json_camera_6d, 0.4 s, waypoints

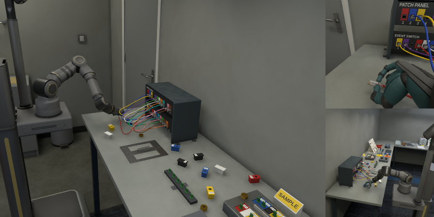R -295 45 1705, -18 46 87, 98 -3 21, 2, tips 15 28 90, 18 47 92, 5 38 53. Base. Camera 706, 5 -93 -36
{"arm": {"position": [-0.295, 0.045, 1.705], "rotation": [-0.126, -0.887, 0.444, 0.976, -0.032, 0.214], "gripper": 0.002, "thumb": [0.015, 0.028, 0.090], "index": [0.018, 0.047, 0.092], "middle": [0.005, 0.038, 0.053]}, "base": [0.000, 0.000, 0.000]}

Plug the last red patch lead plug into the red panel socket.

{"arm": {"position": [-0.310, -0.028, 1.656], "rotation": [-0.090, -0.961, 0.260, 0.976, -0.033, 0.217], "gripper": 0.000, "thumb": [0.016, 0.037, 0.085], "index": [0.017, 0.037, 0.085], "middle": [0.005, 0.038, 0.053]}, "base": [0.000, 0.000, 0.000]}
